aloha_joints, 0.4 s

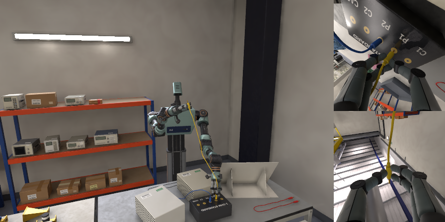R joints 79 -7 53 57 -33 -133, 825 -45 746, 77 54 35, -58 82 0, 5, tips 0 -12 144, 12 10 145, -12 10 145. L joints 45 -5 54 1 -64 -46, 765 162 128, 55 -11 -83, -52 73 -45, 0, tips 0 7 144, 12 -14 148, -12 1 142. Torso joints 823. Base. Camera 1921 -250 939, -98 8 -19, 8 100 -2
[0.781, -0.095, 0.935, 0.015, -1.122, -0.808, 0.00, 0.000, 0.007, 0.144, 0.012, -0.014, 0.148, -0.012, 0.001, 0.142, 1.373, -0.123, 0.927, 0.988, -0.573, -2.317, 0.04, 0.000, -0.012, 0.144, 0.012, 0.010, 0.145, -0.012, 0.010, 0.145, 0.823, 0.000, 0.000, 0.000]

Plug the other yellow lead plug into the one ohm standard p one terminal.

[0.783, -0.093, 0.914, 0.017, -1.106, -0.809, 0.00, 0.000, -0.013, 0.132, 0.012, 0.009, 0.138, -0.012, 0.009, 0.138, 1.376, -0.123, 0.920, 0.993, -0.571, -2.322, 0.00, 0.000, 0.008, 0.134, 0.012, -0.008, 0.137, -0.012, -0.008, 0.137, 0.823, 0.000, 0.000, 0.000]
